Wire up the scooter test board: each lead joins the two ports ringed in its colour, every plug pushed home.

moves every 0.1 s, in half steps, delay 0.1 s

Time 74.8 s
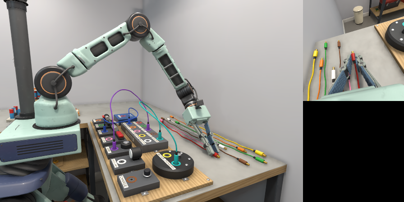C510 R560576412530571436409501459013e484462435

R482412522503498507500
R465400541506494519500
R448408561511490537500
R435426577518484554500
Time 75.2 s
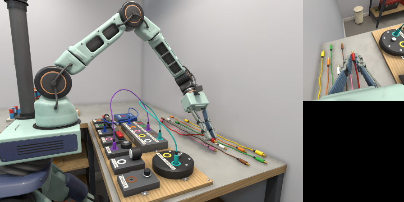C510 R556560417527574438410497456013e477452431

R433442584526478564500
R431448588534472569500
R429452589537470568500
R427454589541468567500
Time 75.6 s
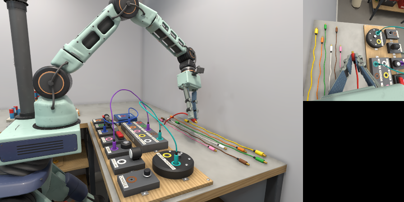C510 R542546434501589455426470440013e475446423

R427456589545468565500
R427456589548468562500
R424456592554468561500
R422458590556470559500
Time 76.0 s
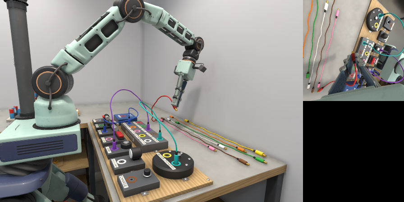C510 R526536453466592480460466415013e480450419

R419468589552476549500
R411482590549480542500
R410524570536486530500
R413572545524492518500
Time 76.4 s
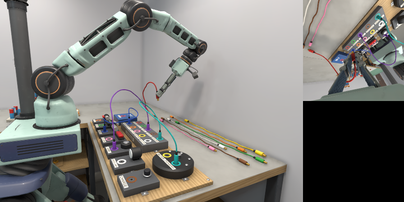C510 R509529472437577502487491401013e486456416

R423600525
R435606512
R454594505
R474568501
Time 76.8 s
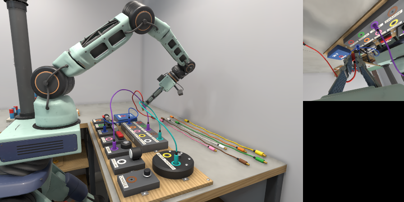C510 R492548478430571507491500400013e488459415

R486540501
R494520501
hold
hold
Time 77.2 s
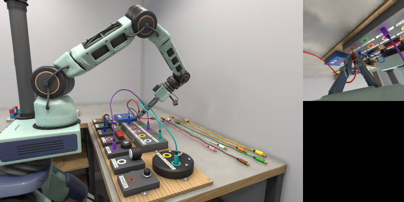C510 R488558479431572507490501400013e490461416

hold
R500510500
R500518500
R500518500
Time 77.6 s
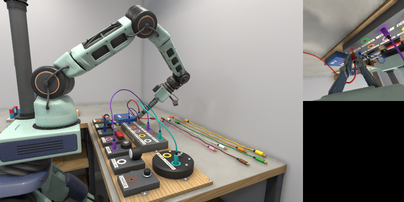C510 R488559479431572507490501400013e491462416

R500514500
R500514500
R500512500
R500510500
